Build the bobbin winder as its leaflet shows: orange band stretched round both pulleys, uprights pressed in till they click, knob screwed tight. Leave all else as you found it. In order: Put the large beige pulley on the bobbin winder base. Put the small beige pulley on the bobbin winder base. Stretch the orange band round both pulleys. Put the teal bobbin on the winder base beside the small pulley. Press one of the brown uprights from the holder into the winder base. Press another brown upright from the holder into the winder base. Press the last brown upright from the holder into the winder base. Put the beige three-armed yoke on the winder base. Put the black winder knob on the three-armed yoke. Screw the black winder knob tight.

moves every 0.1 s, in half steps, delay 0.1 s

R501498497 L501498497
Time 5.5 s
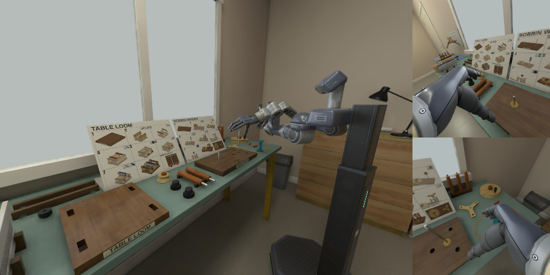C513 R613546569442582498501503600096t515488623i521606624m504606625r487607622l472604602e703532583 L550540483458585532590533529096t515512623i521394624m504394625r487393622l472396602e623543532

L500498500500502500500
L496490508499508504500
L489478518498518511500
L483462531496530520500
L480446539493538528500
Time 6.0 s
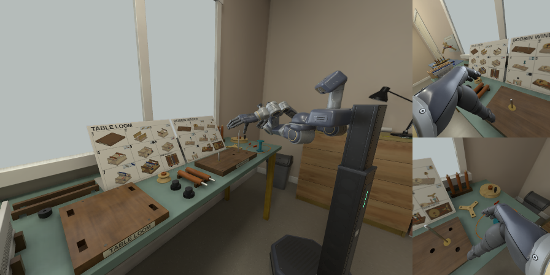C513 R613546569442582498501503600096t515488623i521606624m504606625r487607622l472604602e703532583 L548537487457583535590539519096t515512623i521394624m504394625r487393622l472396602e622541532

L480430541492542537500
L482420540490544546500
L489412536489542555500
L495408527491538558500e475462490
L500412517492530556500e478460486
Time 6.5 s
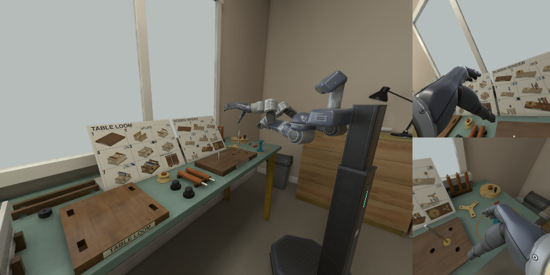C513 R613546569442582498501503600096t515488623i521606624m504606625r487607622l472604602e703532583 L543515498442566548566573480096t515512623i521394624m504394625r487393622l472396602e616531530

L505422509494522551500e485466488
L508438504495516542500e491474493
L507458502497510528500
L506480498501504515500
R502500499
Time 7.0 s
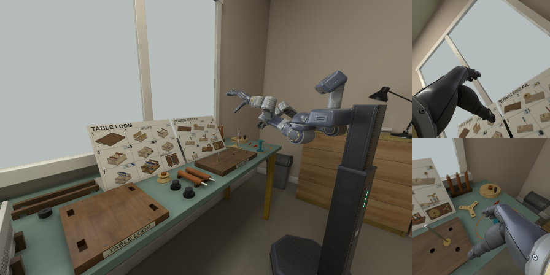C513 R613546569442582498501503600096t515488623i521606624m504606625r487607622l472604602e703532583 L543498501429544555531589468096t515512623i521394624m504394625r487393622l472396602e611522527

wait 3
L501498497
hold
L501504497498500501500
L501518496493500505500e499502498
L497534492486500509500e502498499
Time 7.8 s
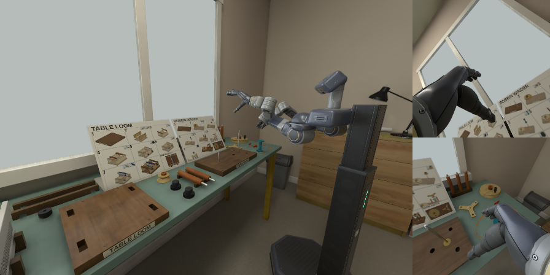C513 R613546569442582498501503600096t515488623i521606624m504606625r487607622l472604602e703532583 L543498501429543555528590467096t515512623i521394624m504394625r487393622l472396602e611522527

L494548489479502512500e499490498
L496560489475502515500e496490495
L500564487475502519500e494494496
L503562490475502519500e495492493
L504554494477502519500e498492494
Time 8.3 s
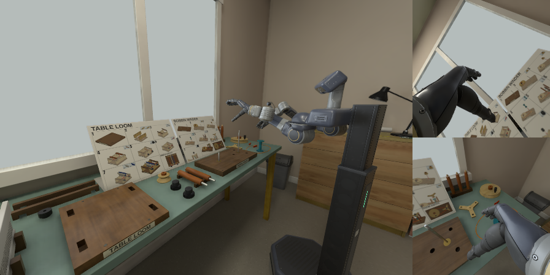C513 R613546569442582498501503600096t515488623i521606624m504606625r487607622l472604602e703532583 L541514498423543547515584448096t515512623i521394624m504394625r487393622l472396602e610520526

L507542495481502517500e497496497
L507532495486502513500e495498498
L505518496492502507500e497496499
Le499498498
L503500497498500501500
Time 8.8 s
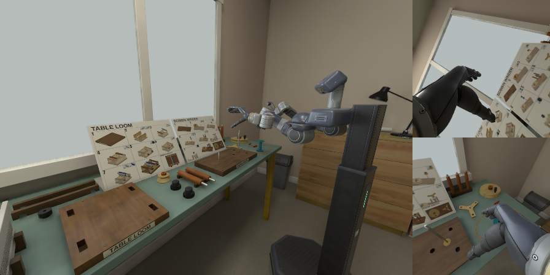C513 R613546569442582498501503600096t515488623i521606624m504606625r487607622l472604602e703532583 L542523497419539543504578437096t515512623i521394624m504394625r487393622l472396602e608518525

hold
L502498499
hold
L495500504496502499500
L479506512487506500500
L463510517483508500500e477532500
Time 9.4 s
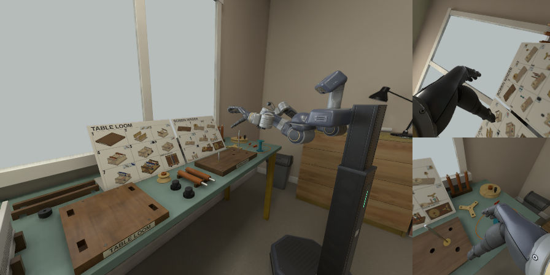C513 R613546569442582498501503600096t515488623i521606624m504606625r487607622l472604602e703532583 L542523497419540543504577436096t515512623i521394624m504394625r487393622l472396602e608519525

L467512516485506499500e481532500
L484506508491504499500e490520501
Le498506501
hold
hold
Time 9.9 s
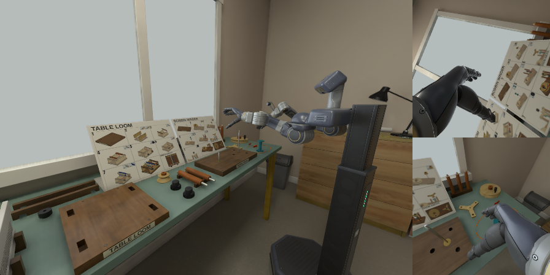C513 R613546569442582498501503600096t515488623i521606624m504606625r487607622l472604602e703532583 L535526501422546542501569427096t515512623i521394624m504394625r487393622l472396602e604524525

hold
hold
hold
L503498497
hold
hold
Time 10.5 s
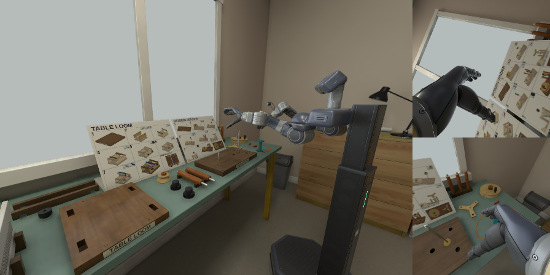C513 R613546569442582498501503600096t515488623i521606624m504606625r487607622l472604602e703532583 L535525501422545542501569427096t515512623i521394624m504394625r487393622l472396602e604524525

hold
L501500497
L492502488495498498500e490500495
L474506467484492491500e471494484
L456510441474488486500e453486474
L453510425469486483500e443486465
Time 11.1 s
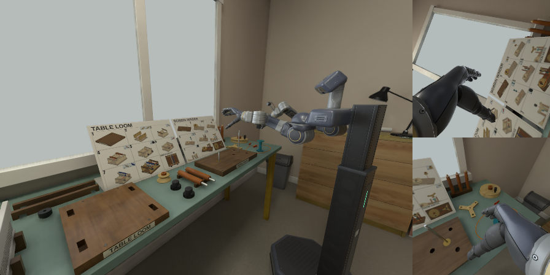C513 R613546569442582498501503600096t515488623i521606624m504606625r487607622l472604602e703532583 L532526498422550537505565424096t515512623i521394624m504394625r487393622l472396602e600523523

L463508424471486483500e450490466
L479504446479490488500e469494477
L494500477e489498491
L502498495498498501500
hold
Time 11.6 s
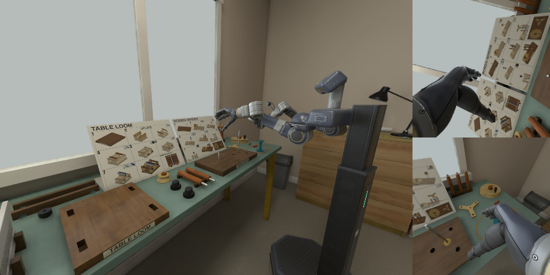C513 R613546569442582498501503600096t515488623i521606624m504606625r487607622l472604602e703532583 L523529481427565518520546413096t515512623i521394624m504394625r487393622l472396602e589520515

hold
L504498499500500500500
hold
L502496499
L495488498504502494500
L487474494510504486500
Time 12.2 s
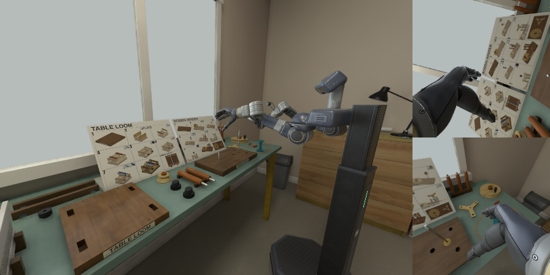C513 R613546569442582498501503600096t515488623i521606624m504606625r487607622l472604602e703532583 L523529482426565517520545413096t515512623i521394624m504394625r487393622l472396602e589520515

L483462489512504481500e474474469
L483462487511504482500e474478469
L490472489508502487500e482488479
Le495494493
hold
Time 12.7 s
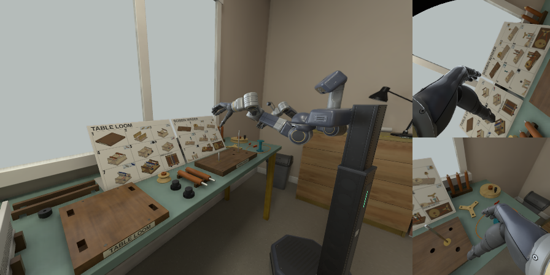C513 R613546569442582498501503600096t515488623i521606624m504606625r487607622l472604602e703532583 L519521480438574526524550417096t515512623i521394624m504394625r487393622l472396602e583514508

hold
hold
hold
L501496502499500504500
L499494511496500512500
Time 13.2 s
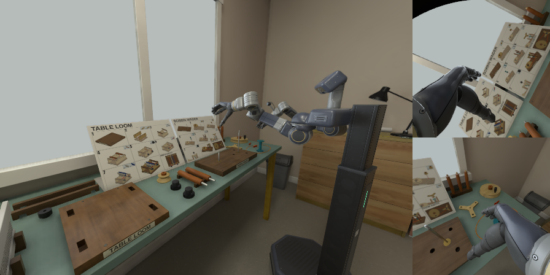C513 R613546569442582498501503600096t515488623i521606624m504606625r487607622l472604602e703532583 L519521480438574526525550417096t515512623i521394624m504394625r487393622l472396602e583514508

L500492523489498523500e528514531
L502486535485496535500e547514545
L506476542481494543500e561520553
L514468542478492548500e570526556
L522464539480490551500e580528555
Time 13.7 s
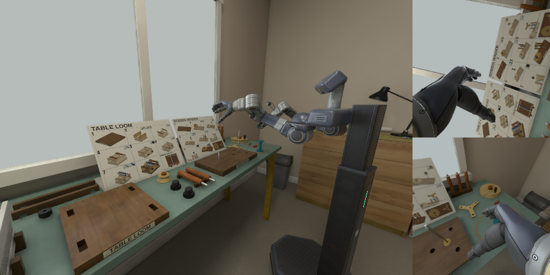C513 R613546569442582498501503600096t515488623i521606624m504606625r487607622l472604602e703532583 L518518486423561518516546413096t515512623i521394624m504394625r487393622l472396602e593517517

L528462533483490550500e582526548
L532464525485490543500e573524534
L531468515488490534500e564520527
L524476509491492524500e548514517
L513486502496496514500e527510510
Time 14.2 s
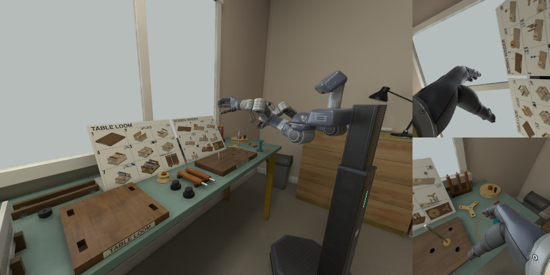C513 R613546569442582498501503600096t515488623i521606624m504606625r487607622l472604602e703532583 L524506495402521501507535406096t515512623i521394624m504394625r487393622l472396602e613523528

L504496499499498504500
hold
hold
hold
L506500500
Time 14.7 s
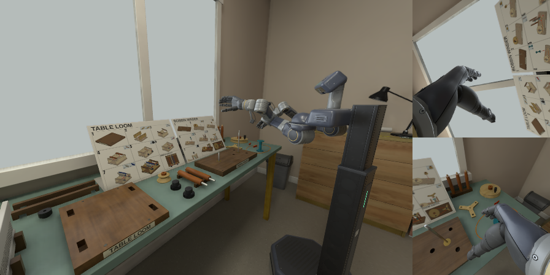C513 R613546569442582498501503600096t515488623i521606624m504606625r487607622l472604602e703532583 L525505495401515498507533406096t515512623i521394624m504394625r487393622l472396602e616524529

L519508506497506503500e512504504
L544520517493514509500e529506509
L565530524488518515500e541512509
L572532524487520517500e541512509
L556522516490516514500e532508508
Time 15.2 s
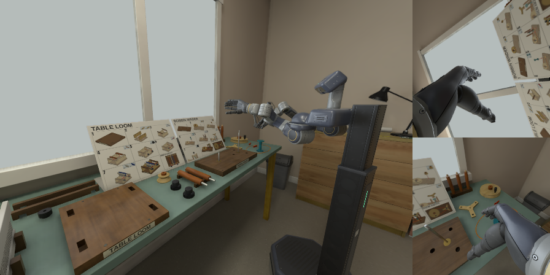C513 R613546569442582498501503600096t515488623i521606624m504606625r487607622l472604602e703532583 L536510500401507508494527404096t515512623i521394624m504394625r487393622l472396602e622526530

L528510507
hold
L499498498500500500500
L501498496
hold
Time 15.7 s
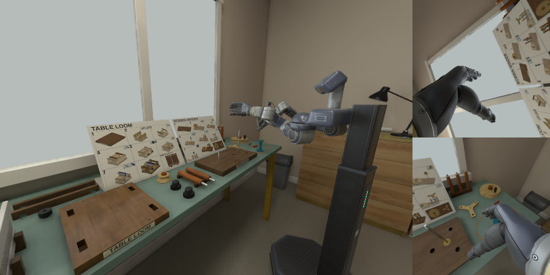C513 R613546569442582498501503600096t515488623i521606624m504606625r487607622l472604602e703532583 L541512502401503513488523404096t515512623i521394624m504394625r487393622l472396602e626527531

L501484497501502502500
L495446498503504508500
L492406494501508516500e456476490
L495390493500510517500e444474484
L499410492498506513500e457478485
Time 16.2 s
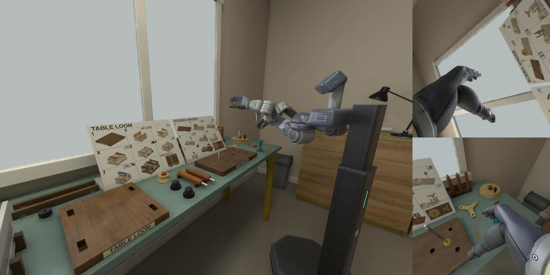C513 R613546569442582498501503600096t515488623i521606624m504606625r487607622l472604602e703532583 L540500502401496516483523404096t515512623i521394624m504394625r487393622l472396602e620523529

L504452492499502509500e478490491
Le495500498
hold
hold
L501500497500500500500
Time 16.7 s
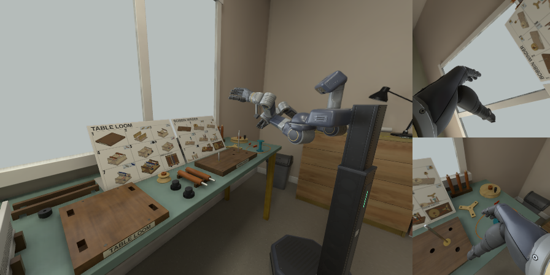C513 R613546569442582498501503600096t515488623i521606624m504606625r487607622l472604602e703532583 L540488501402490519479521404096t515512623i521394624m504394625r487393622l472396602e614520527

L501498496
L501492491503498501500
L503482484506496504500e489506498
L504470475508496506500e476508498
L506460468511494509500e465510491
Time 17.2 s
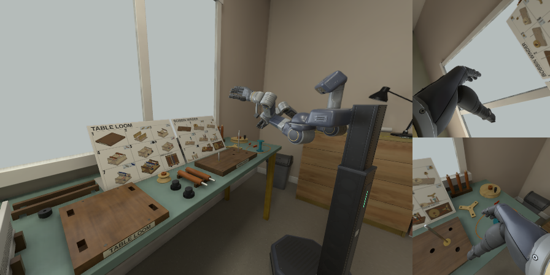C513 R613546569442582498501503600096t515488623i521606624m504606625r487607622l472604602e703532583 L540485499402488517480523405096t515512623i521394624m504394625r487393622l472396602e613520527

L510450461515492512500e461512490
L517442456515492514500e453514487
L524434454516492516500e445516483
L531430455517494519500e438518475
L541428460516496522500e434520468
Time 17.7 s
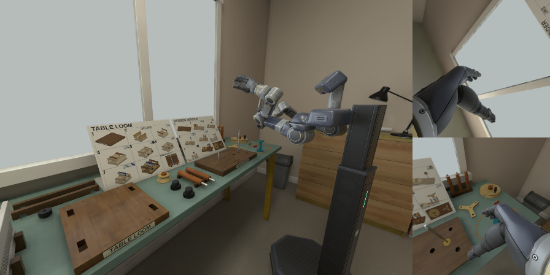C513 R613546569442582498501503600096t515488623i521606624m504606625r487607622l472604602e703532583 L544469487404474507484534408096t515512623i521394624m504394625r487393622l472396602e600522522

L551430470514498523500e431522458
L559434482510502522500e426524451
L564442495503506522500e424522439
L563456512498510520500e427524430
L561470530493514515500e429528423
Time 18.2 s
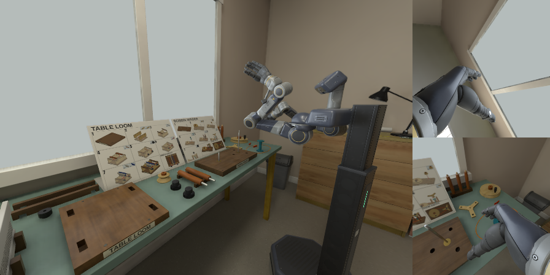C513 R613546569442582498501503600096t515488623i521606624m504606625r487607622l472604602e703532583 L559451483411455506475538411096t515512623i521394624m504394625r487393622l472396602e580527509

L556488544486518509500e434526413
L545508556481520500500e439526403
L533528565476520491500e448524397
L517550566473518482500e458524392
L503570564471516470500e466522385
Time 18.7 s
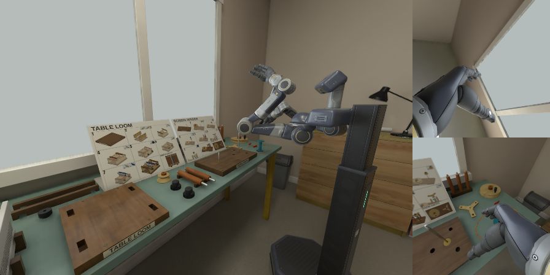C513 R613546569442582498501503600096t515488623i521606624m504606625r487607622l472604602e703532583 L571453499414458528460523411096t515512623i521394624m504394625r487393622l472396602e562532484

L491588558472514461500e479522384
L482600544471512453500e487524390
L474610530473508446500e498524389
L472616516477502438500e508520387
L473616503482496434500e517516395
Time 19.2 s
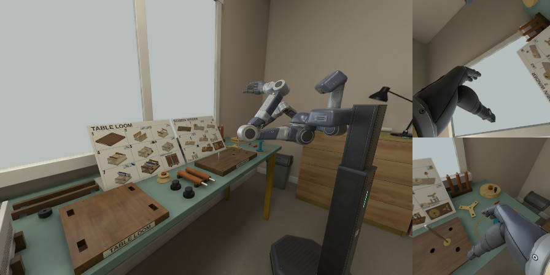C513 R613546569442582498501503600096t515488623i521606624m504606625r487607622l472604602e703532583 L566478512409501542459517410096t515512623i521394624m504394625r487393622l472396602e557538452

L480612490485492433500e524514403
L485606482487490432500e527514412
L492596475490488436500e531512424
L497586472494486439500e535510429
L502574470497484442500e535508437
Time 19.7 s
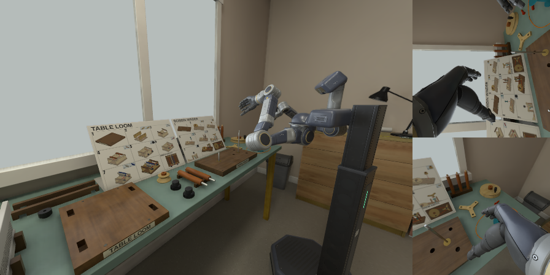C513 R613546569442582498501503600096t515488623i521606624m504606625r487607622l472604602e703532583 L561514508430565529483525405096t515512623i521394624m504394625r487393622l472396602e564542425

L507562470499482448500e532508447
L508550474500484456500e530506453
L507540478500486464500e526504466
L509530482500488470500e519504476
L508520487499492479500e513504483
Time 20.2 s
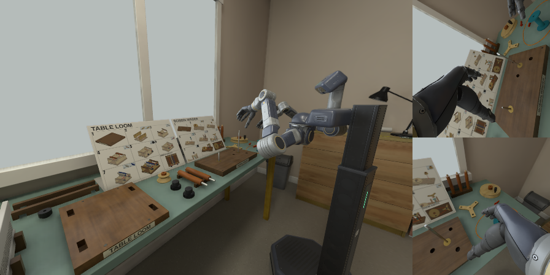C513 R613546569442582498501503600096t515488623i521606624m504606625r487607622l472604602e703532583 L563531500461590521509526404096t515512623i521394624m504394625r487393622l472396602e573544411

L505512490500496487500e509502490
L504504494500498494500
hold
hold
hold
hold
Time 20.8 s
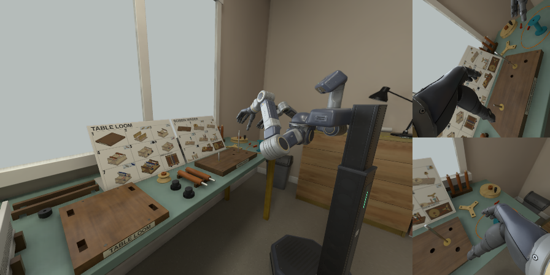C513 R613546569442582498501503600096t515488623i521606624m504606625r487607622l472604602e703532583 L564533499468593519515525404096t515512623i521394624m504394625r487393622l472396602e576545408

hold
L506498500
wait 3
R504494499 L502494499
R504484499e500488500 L502484499e500484500
R504472499e500472500 L504472499e502470499
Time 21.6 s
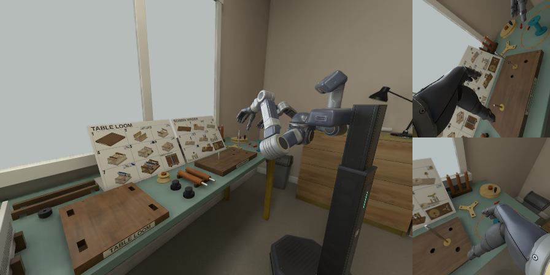C513 R613545569442582498501503600096t515488623i521606624m504606625r487607622l472604602e703531583 L564532499468593519514525404096t515512623i521394624m504394625r487393622l472396602e575545408

R504460499e500460500 L506460498e500460500
R504450499e500458500 L506450498e499454503
R504446499e497456499 L504446499e497450503
R502454499e500458500 L502454499e497456503
R502460499e500462500 L502460499e497462503
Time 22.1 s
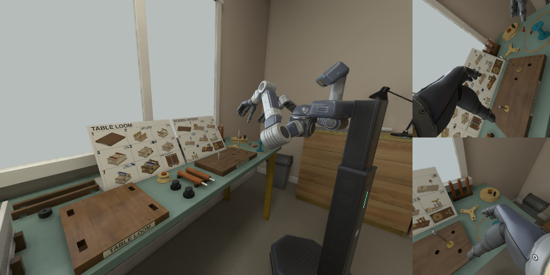C513 R613533569442582498501503600096t515488623i521606624m504606625r487607622l472604602e703521583 L564520499468593519514525404096t515512623i521394624m504394625r487393622l472396602e575533408

R504464501e500466500 L502462499e499464503
R504464499e500464500 L504462499e500462500
R504464499e500466500 L504464499e500466500
R504464499e500466500 L504464499e499466503
R504464499e500466500 L504464499e498466501
